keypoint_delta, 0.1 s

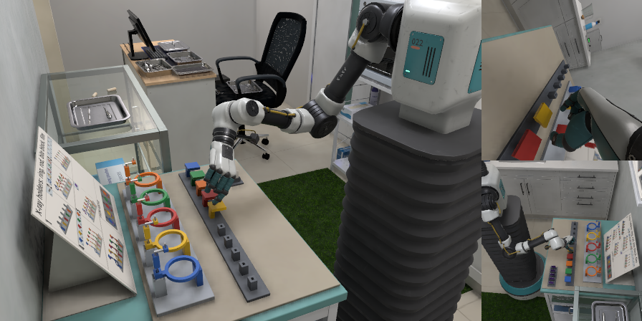R -82 598 911, -48 85 -21, 37 -2 -93, 29, tips 15 16 124, 15 77 125, 6 43 74, -10 40 66, -21 40 59. Base. Camera 686, 0 48 88, 100 1 0

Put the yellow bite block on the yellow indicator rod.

R503501497501501496498501504t500500500i499500500m500499499r500500500l500500499 B500500500
